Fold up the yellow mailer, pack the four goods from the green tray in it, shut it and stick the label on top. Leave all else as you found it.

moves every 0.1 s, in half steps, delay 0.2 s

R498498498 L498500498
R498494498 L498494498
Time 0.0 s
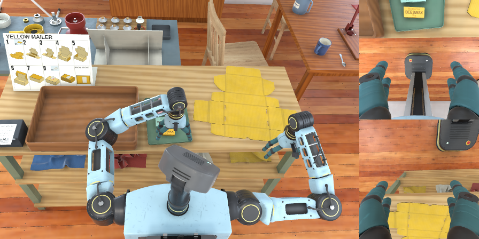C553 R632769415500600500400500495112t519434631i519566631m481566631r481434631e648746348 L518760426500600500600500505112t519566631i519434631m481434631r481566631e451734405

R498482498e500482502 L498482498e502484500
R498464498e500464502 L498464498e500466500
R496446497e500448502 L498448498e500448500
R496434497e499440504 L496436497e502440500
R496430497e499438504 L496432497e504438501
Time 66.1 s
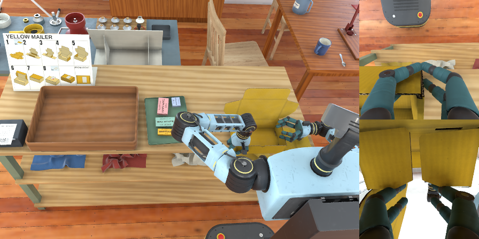C553 R649791463400504494506498400045t518469631i519530630m481531631r481469631e727771396 L596808441501600502400501496000t519510627i519498625m481478629r481512628e527729414

Ri500504501 Lt500492496i500511493m500532486r500479489
Li500512492m500533485r500478488
Lt500491495i500513492m500534484r500477487
Lt500490495i500514491m500535483r500476486
Ri500503501 Lm500536483r500475486
Lt500489495i500515490m500537482r500474485
Lt500488494i500516489m500538481r500473484
Rt500499500 Li500517488m500539480r500472483
L490518501t500487493i500518488m500540479r500471482
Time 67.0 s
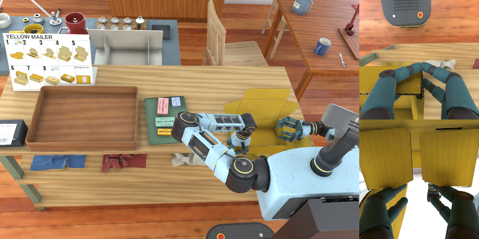C553 R649791463400504494506498400046t519469631i519531631m481531631r481469631e727771396 L596808441501600502400501496000t519509626i519499624m481478629r481512628e527729414

Li500519487m500541478r500470481
hold
Li500518487
hold
hold
L490520499
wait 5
Ri500503500
hold
hold
hold
Rt501499500
hold
hold
hold
L490522501
hold
hold
Ri500504500
hold
Rt501500500
Rt500501500
hold
Li500517488m500539479r500472482
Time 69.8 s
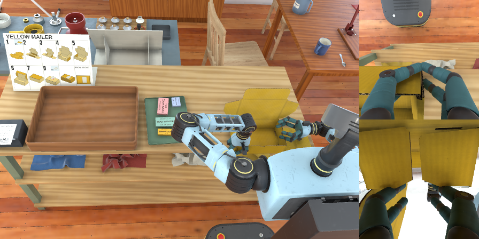C553 R649791463400504494506498400046t519469631i519531631m481531631r481469631e727771396 L596808441501600503400502496000t519509626i519499624m481478629r481512627e527730414

Lt500494498i500507496m500530489r500481491
L490514499t500505502i500491504m500512498r500498500
L490494499t500512504i500481507m500501502r500509503
Rt500499500i500503500 L490470499t500511504i500481507r500510504
L492438501t500508503m500503502r500511504e492464499
L496414501m500506500r500505501
Ri500501500 L499410506m500507500r500501500
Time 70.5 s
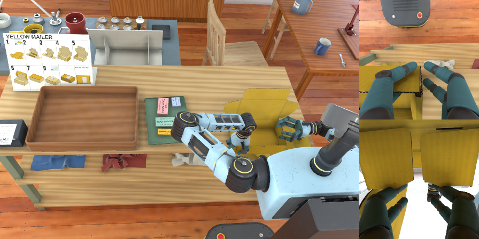C553 R649791463400504494506498400046t518470631i519532631m481531631r481469631e727771396 L595807441501600501400501496016t519518630i519485629m481474631r481517630e526729414

L501424510i500499500m500508499
Rt501498500 L501452508r500499500
Ri500501500
Rt501498501 Lm500499500
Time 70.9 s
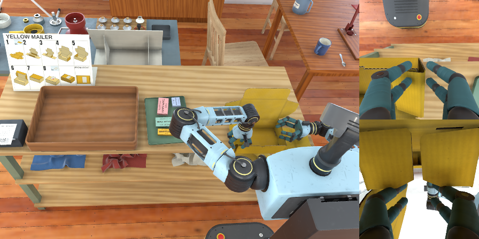C553 R649791463400504494506498400046t518470631i519532631m481531631r481469631e727771396 L594793442500600501400500495026t519521631i519479631m481479632r481522631e525722413

Rt501497501 Lm500497500
Ri500501500
Rt501498500 Lm500497500
L498498502498500498500t500503500i500498500m500495500r500502500
L490492501499498492500m500494500
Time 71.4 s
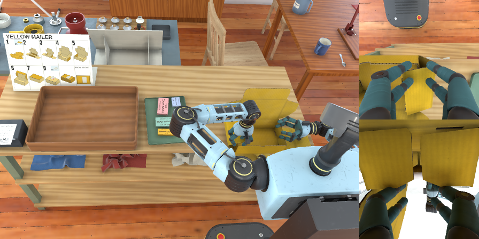C553 R649791463400504494506498400047t519469632i519532631m481531631r481469631e727771396 L594790442500600501400500495026t519521631i519479631m481480631r481521631e525721413

Ri500501500 L481486503500498484500t500505500i500495500m500493500r500505500
L475486506501498478500m500496500
Ri500500501 L472492512502500472500t500505500i500494500m500495500r500506500
L473498518501500468500m500497500
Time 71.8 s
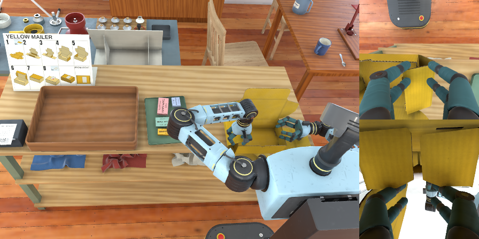C553 R649791463400504494506498400047t519469631i519532631m481531631r481469631e727771396 L593788442506600500400506495033t519525631i519476631m481474631r481524631e522721411

Rt500498499 L474504523501500466500t500505500i500494500m500495500r500506500
L476510525501500466500r500504500
Ri500501500 L478512525503500468500t500505500i500495500m500495500r500505500
Rt500498500 L480516525503500468500
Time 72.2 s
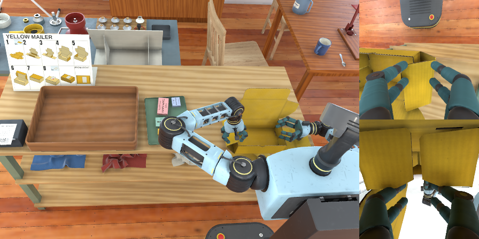C553 R649791463400504494506498400046t519469631i519531632m481531631r481469631e727771396 L589788446524597501403524495043t519530631i519470631m481470631r481530631e515723402

L484518524503500468500t500505500i500495500m500495500r500505500
L488522527503498466500m500496500
L490524525503498464500t500504500i500495500m500495500r500505500
Ri500502499 L494524525502498462500
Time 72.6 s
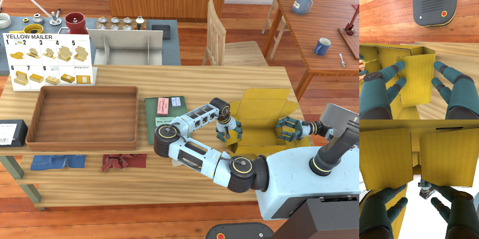C553 R649791463400504494506498400046t518469630i519531631m481531631r481469631e727771396 L586790450543590502410543495053t519535631i519466631m481466631r481534631e511726395

Rt501499501 L496524524504500462500
L501526518504500462500
L506526511504500462500
L509524505501500464500
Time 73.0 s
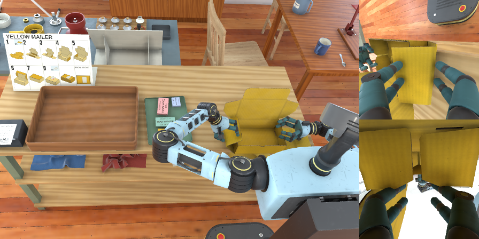C553 R649791463400504494505498400046t518469631i519531631m481531631r481469631e727771396 L585794454562579503421562496060t519538631i519462631m481462631r481538631e510730392

L511518506503498466500
L512512504502498470500
Ri500502501 L516506502503498478500
Rt501498500 L520500501501500496500
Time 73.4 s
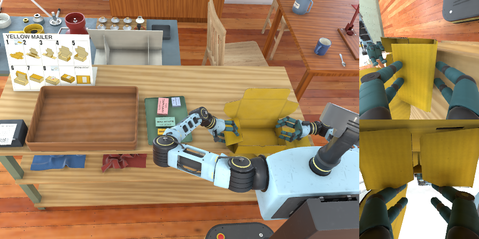C553 R649791463400504494506498400046t519469631i519531630m481531631r481469631e727771396 L587797455577564504436577496060t519538631i519462631m481462631r481538631e510735391

L526494500498500516500
L530490500498500528500
L532490501499500534500
Rt500498500 L534492501499500536500
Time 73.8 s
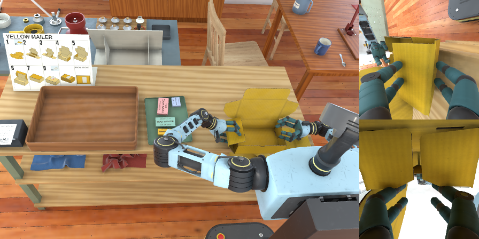C553 R649791463400504494506498400046t519469631i519531631m481531631r481469631e727771396 L590797456578563504437578496061t519538631i519461631m481462631r481539631e511737391

L536496501498500538500e523468550
L536500503498500544500r500499500
L534506503497500548500t500498500i500502500m500503500r500497500
L524510502497500546500t500494499i500509499m500510499r500490499
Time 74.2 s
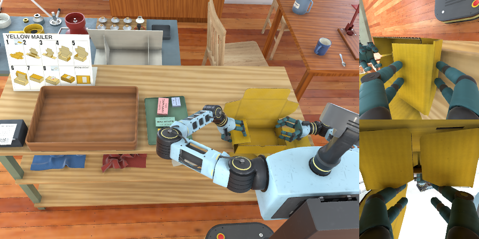C553 R649791463400504494506498400046t518469631i519531631m481531631r481469631e727771396 L595797456563578504422563496061t519539631i519461631m481462631r481539631e513732397

L514514500498500542500
L506516501499500536500t500493499i500509499m500509499r500491499
L502516500499500532500t500493500i500508499m500507499r500491499
L500516500498500528500t500493500i500508499m500506499r500491499
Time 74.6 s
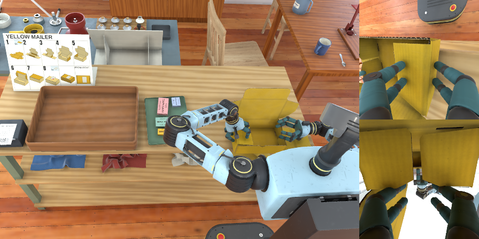C553 R649791463400504494506498400046t518469631i519531631m481531631r481469631e727771396 L599799456540592502409540495050t519534630i519468631m481469631r481533631e520727407

L500516500498500528500t500494500i500507499m500507499r500492499
L500520500497500534500t500494499i500507499m500506499r500492499
L502524500498500540500t500494499i500508499m500507499r500491499
L502526498498500542500t500493499i500509499m500508499r500490499
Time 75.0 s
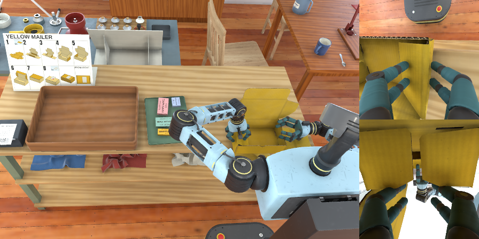C553 R649791463400504494506498400046t518469631i519531631m481531631r481469631e727771396 L598801456526597502404526494038t519528630i519474630m481474630r481528630e525725413

L500526498499500536500t500493499i500508498m500508499r500490498
L500526498498500526500t500492499i500508499m500508499r500488498
Ri500501500 L498526498t500491498i500508498m500508498r500487497
L498522498t500491498i500508498m500508498r500486496
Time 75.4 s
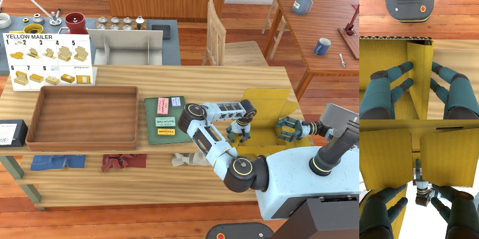C553 R649791463400504494506498400046t518469631i519531631m481531631r481469631e727771396 L597805456503600501400503494025t519523630i519482629m481481629r481522630e534724420

Rt501499500 L496520497498502498500t500491498i500509498m500508498r500485496
L492522497499502494500t500490497i500510497m500510497r500484495
Ri500502500 L490522499i500512496m500513496r500484495
L488522498499500496500t500490497i500514495m500514495r500483494
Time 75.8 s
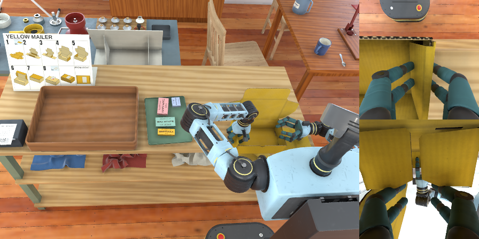C553 R649791463400504494506498400046t518468631i519531631m481531631r481469631e727771396 L597807456497600501400497494019t519520629i519485628m481484628r481519629e536725421

L486522498t500489497i500515494m500516494r500482493
Li500516494r500481493
Ri500503500 Lt500489496i500518493m500518493r500481492
Lt500488496i500519492m500519492r500480492
